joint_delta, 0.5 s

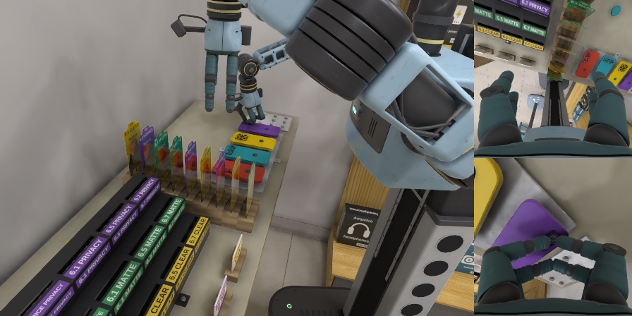R joints 49 96 -71 112 -97 78 -101, 321 -476 34, -15 -8 -98, 48 -88 0, 6, tips 19 -11 109, 19 12 109, -19 5 107, -19 -5 107. L joints 122 18 -94 87 -60 98 -20, 428 19 337, 0 0 -100, 0 -100 0, 112, tips 19 66 131, 19 -66 131, -19 -66 131, -19 66 131. Torso joints 671. Base. Camera 417 627 568, -4 -85 -53, -100 1 7

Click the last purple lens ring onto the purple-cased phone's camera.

R521524532520528545492512t500494500i500506500m500511501r500489501 L499499500500500500500500 B500500500
